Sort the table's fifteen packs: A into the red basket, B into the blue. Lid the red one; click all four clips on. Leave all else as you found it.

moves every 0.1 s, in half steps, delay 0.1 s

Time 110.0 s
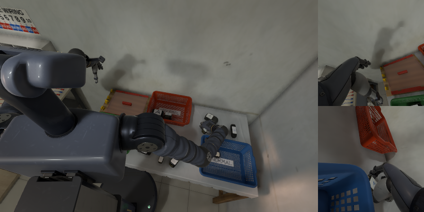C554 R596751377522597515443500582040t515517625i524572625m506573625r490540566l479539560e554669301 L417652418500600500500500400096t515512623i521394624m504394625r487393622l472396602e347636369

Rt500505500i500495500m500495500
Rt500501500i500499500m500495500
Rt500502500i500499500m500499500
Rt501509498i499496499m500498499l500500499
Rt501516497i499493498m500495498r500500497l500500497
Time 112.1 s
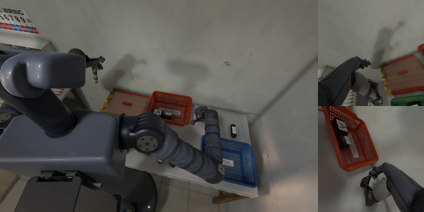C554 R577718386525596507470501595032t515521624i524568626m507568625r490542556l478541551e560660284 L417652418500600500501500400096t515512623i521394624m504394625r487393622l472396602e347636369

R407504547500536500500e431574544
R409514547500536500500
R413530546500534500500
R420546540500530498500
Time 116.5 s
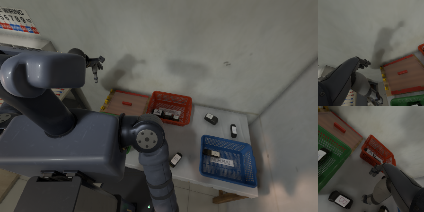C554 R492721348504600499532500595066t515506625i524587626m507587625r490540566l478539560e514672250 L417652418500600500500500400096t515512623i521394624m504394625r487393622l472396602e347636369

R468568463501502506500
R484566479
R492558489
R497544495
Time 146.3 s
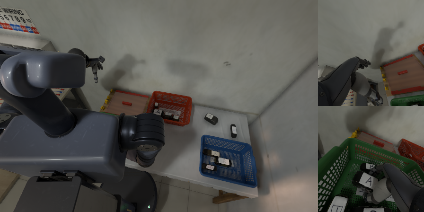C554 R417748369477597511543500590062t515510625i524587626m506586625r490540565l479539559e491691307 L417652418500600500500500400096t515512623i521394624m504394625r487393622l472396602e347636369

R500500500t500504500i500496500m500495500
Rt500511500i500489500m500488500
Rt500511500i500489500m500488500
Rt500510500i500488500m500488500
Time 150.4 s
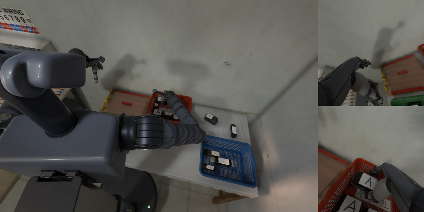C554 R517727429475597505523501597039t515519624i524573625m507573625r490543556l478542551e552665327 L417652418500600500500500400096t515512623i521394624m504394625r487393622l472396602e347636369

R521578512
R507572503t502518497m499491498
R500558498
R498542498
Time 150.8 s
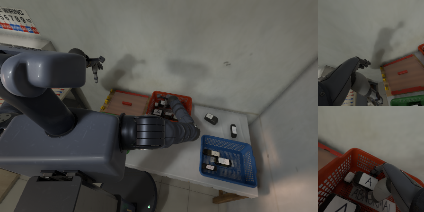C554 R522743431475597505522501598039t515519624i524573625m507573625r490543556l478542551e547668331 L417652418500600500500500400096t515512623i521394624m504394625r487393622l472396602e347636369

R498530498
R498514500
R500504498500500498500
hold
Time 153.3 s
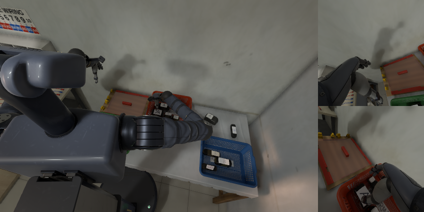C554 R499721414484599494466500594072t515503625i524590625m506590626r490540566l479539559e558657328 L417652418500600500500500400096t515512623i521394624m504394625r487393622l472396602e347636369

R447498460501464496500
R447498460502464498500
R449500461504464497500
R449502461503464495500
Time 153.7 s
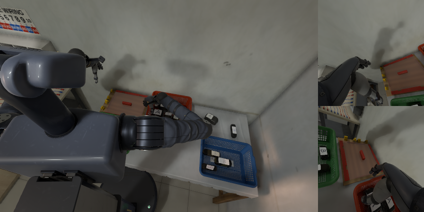C554 R488721405489599492442500581072t515503625i524590625m506590626r490540566l479539559e558657330 L417652418500600500500500400096t515512623i521394624m504394625r487393622l472396602e347636369

R449500461504464497500
R449498461504464497500
R449500459504464497500
R447500458504462497500
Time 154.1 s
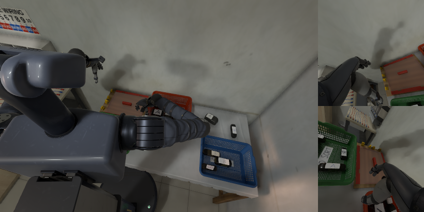C554 R477721397494600493422500563072t515503625i524590625m506590626r490540566l479539559e556658332 L417652418500600500500500400096t515512623i521394624m504394625r487393622l472396602e347636369

R447500458504462497500
R447500458504464497500
R444502456504464499500
R442506456504464499500
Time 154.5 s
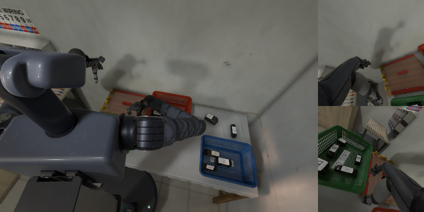C554 R466721388498600495408501539072t515503625i524590625m506590626r490540566l479539559e552660336 L417652418500600500500500400096t515512623i521394624m504394625r487393622l472396602e347636369

R442514454504464499500
R442522452504464499500
R446534456504466501500
R452546463504468501500
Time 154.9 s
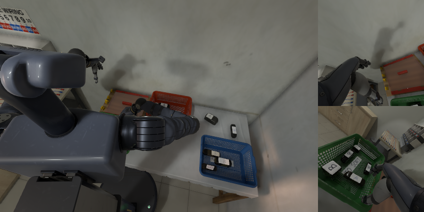C554 R454724378500600498401501513072t515503625i524590625m506590626r490540566l479539559e545664339 L417652418500600500500500400096t515512623i521394624m504394625r487393622l472396602e347636369

R466552472504478499500
R480550482502488500500
R492544489
R495532497
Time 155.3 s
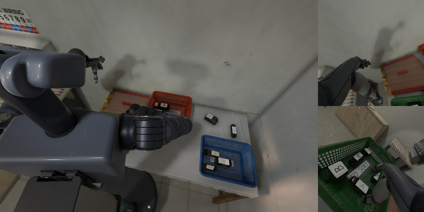C554 R446734372501600500400501496072t515503625i524590625m506590626r490540566l479539559e538669341 L417652418500600500500500400096t515512623i521394624m504394625r487393622l472396602e347636369

R498518500
hold
hold
hold
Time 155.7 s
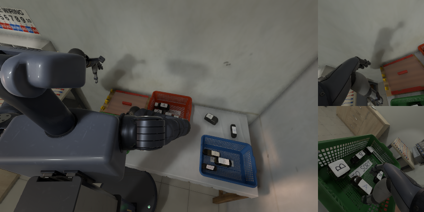C554 R445739372500600500400500495072t515503625i524590625m506590626r490540566l479539559e537671340 L417652418500600500500500400096t515512623i521394624m504394625r487393622l472396602e347636369

hold
R502512502500514500500t500503500i500495500m500495500
R505526503500526500500
R505538503500522500500i500495500m500495500
R503542504t500503500i500495500m500495500
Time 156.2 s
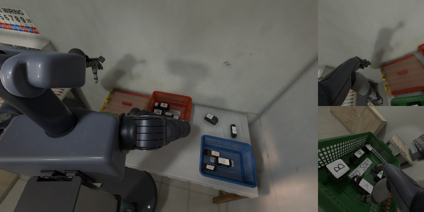C554 R446742372501600500400501505066t515505625i524586625m506586626r490540566l479539559e537672337 L417652418500600500500500400096t515512623i521394624m504394625r487393622l472396602e347636369

R500538502i500495500m500495500
R502528500t500503500i500495500m500494500
R500514500t500503500i500495500m500494500
Rt500503500i500495500m500494500
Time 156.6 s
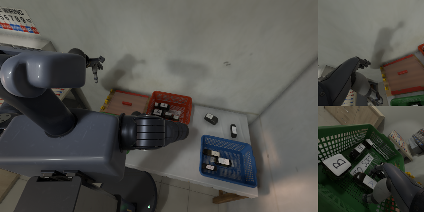C554 R446750372500600500400500509057t515508625i524581625m506580626r490540566l479539559e535674336 L417652418500600500501500400096t515512623i521394624m504394625r487393622l472396602e347636369

Rt500503500i500495500m500494500
Rt500504500i500495500m500494500
Rt500504500i500495500m500494500
Rt500504500i500495500m500494500
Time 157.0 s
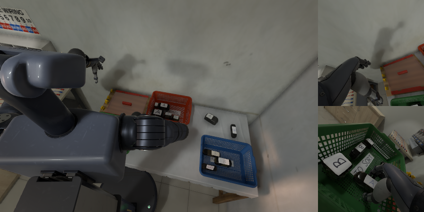C554 R446750372500600500400500509047t515512625i524574625m506572626r490540566l479539559e534674336 L417652418500600500500500400096t515512623i521394624m504394625r487393622l472396602e347636369

Rt500505500i500495500m500494500
Rt500505500i500495500m500494500
Rt500506500i500495500m500494500
Rt500506500i500495500m500493499
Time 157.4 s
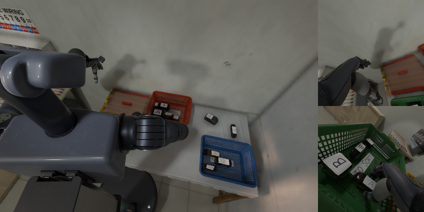C554 R446750372500600500400500509034t515517625i524568625m506565626r490540566l479539559e534674336 L417652418500600500500500400096t515512623i521394624m504394625r487393622l472396602e347636369

Rt500501500i500494500m500499499
Rt500508499i499497499m500496498r500500499
Rt501516497i499495498m499493497r500500497l500500498
Rt501522495i499493497m499491496
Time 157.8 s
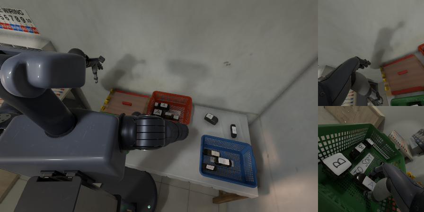C554 R446750372500600500400500509032t515517625i524564626m506563626r490540566l479539559e534674336 L417652418500600500500500400096t515512623i521394624m504394625r487393622l472396602e347636369

Rr500500497l500500497
Ri499491498m500489496r500500497
R500496500r500500497l501501498
R500478500r500500497l501501498
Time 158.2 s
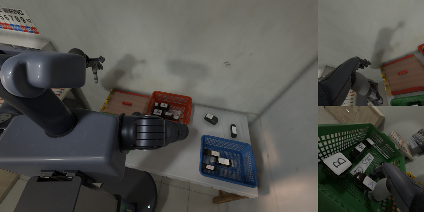C554 R446750372500600500400500509029t515520625i524565625m506563626r490540562l479540556e534674336 L417652418500600500500500400096t515512623i521394624m504394625r487393622l472396602e347636369

R500456500
R500434500500502500500t502520496r500501497l500500498
R502418502500504500500
R511406506500512500500i498491497r500501498l500500498
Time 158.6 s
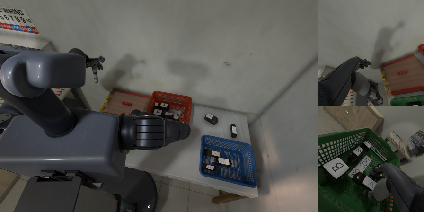C554 R446742372500600500400500509029t515520625i524565626m507563626r490540559l479541554e537672336 L417652418500600500500500400096t515512623i521394624m504394625r487393622l472396602e347636369

R527402513500524500500
R549412523498532500500r499501498l500501498
R571428531498536500500
R585450538500538498500
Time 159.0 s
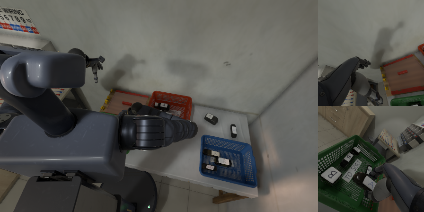C554 R452722375500600500403500525029t515519625i523565625m507563626r490541557l479541552e546667335 L417652418500600500500500400096t515512623i521394624m504394625r487393622l472396602e347636369

R592468541500538498500r500502499
R592484543500538500500e551456471
R590492543500538500500
R590498541500538500500
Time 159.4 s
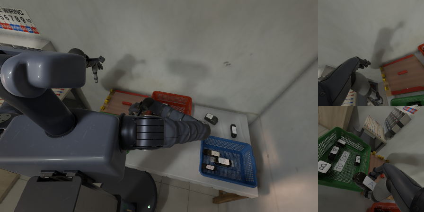C554 R471714384500600500414500551029t515519625i523565625m507563626r490543556l478541551e558658328 L417652418500600500500500400096t515512623i521394624m504394625r487393622l472396602e347636369

R587500540500538500500
R585500540500538498500
R585500540500538498500
R585500538500538500500
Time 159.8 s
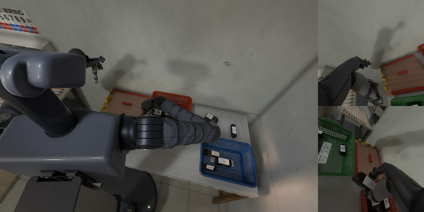C554 R490713393500600499432501573029t515519625i523565625m507563626r490543555l478541551e565651322 L417652418500600500500500400096t515512623i521394624m504394625r487393622l472396602e347636369

R585500538500538500500
R585500540500538498500
R585500540502538498500
R587500540502538498500
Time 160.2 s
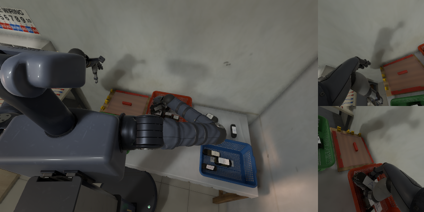C554 R509714401500600499455501589029t515519625i523565625m507563626r490543555l478541551e568647319 L417652418500600500500500400096t515512623i521394624m504394625r487393622l472396602e347636369

R590502541500538500500
R592508541500540500500
R592518543500540500500
R590534541500538498500
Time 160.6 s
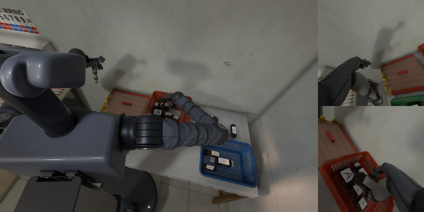C554 R528714410500600499483501599029t515519625i523565625m507563626r490543555l478541551e569646318 L417652418500600500500500400096t515512623i521394624m504394625r487393622l472396602e347636369

R584548540500536498500
R567570531502534498500
R547586523502530500500
R525592511500522500500
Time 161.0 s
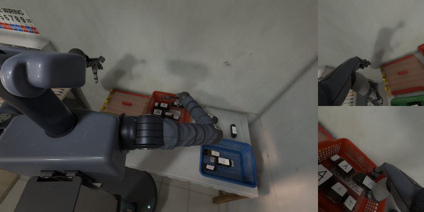C554 R546725418500600499510501599029t515519625i523565625m507563626r490543555l478541551e565652320 L417652418500600500500500400096t515512623i521394624m504394625r487393622l472396602e347636369

R509584504500512498500
R498572500502504498500
R496560499502502498500
R498544498
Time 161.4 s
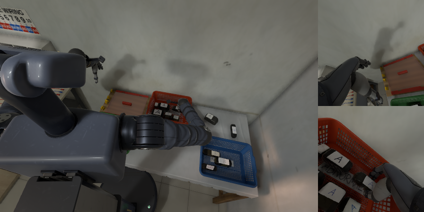C554 R549743420500600499521501598029t515519625i523565625m507563626r490543555l478541551e556662323 L417652418500600500500500400096t515512623i521394624m504394625r487393622l472396602e347636369

R500530500
R500514500t500520495
hold
hold
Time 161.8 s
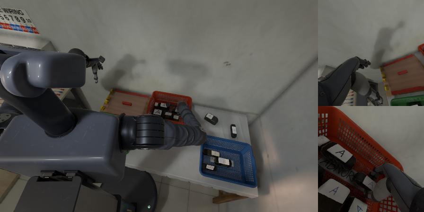C554 R549750420500600499522501598029t515519625i523565625m507563626r490543555l478541551e553665325 L417652418500600500500500400096t515512623i521394624m504394625r487393622l472396602e347636369

R500500500t501516497i500494498m499492497
Rt501505499i500498499m500497499
Rt500499500i500501500m500501500
R500500500t500498500i499502500m500502500
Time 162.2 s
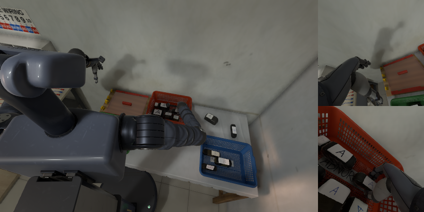C554 R549750420500600499522501598030t515519624i524565625m506563626r490543555l478541551e553666325 L417652418500600500500500400096t515512623i521394624m504394625r487393622l472396602e347636369

Rt500497500i499503500m500503500
R500496500t500496500i500504500m500504500
R500478500t500491499i500513500m500516499r500498504l500500503
R500458500t500485500i501521500m500523499l500499503e525478493
